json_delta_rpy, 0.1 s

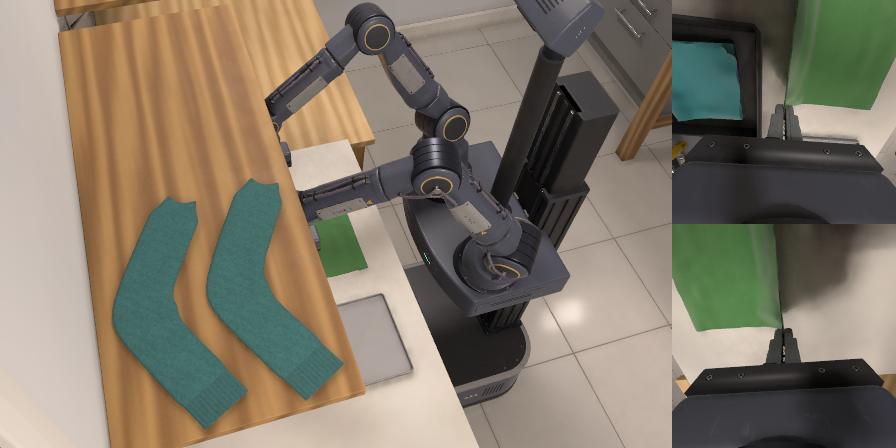R 517 -207 79, 1 7 -100, 100 0 1, 2. L 519 39 80, 0 -4 -100, -100 0 0, 2. Base. Camera 724 866 1466, -20 -54 -82, -95 30 3

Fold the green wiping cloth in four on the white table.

{"right": {"position": {"x": -9.0, "y": -0.7, "z": 7.3}, "grip": 0.00}, "left": {"position": {"x": -8.3, "y": -0.6, "z": 8.2}, "grip": 0.00}}
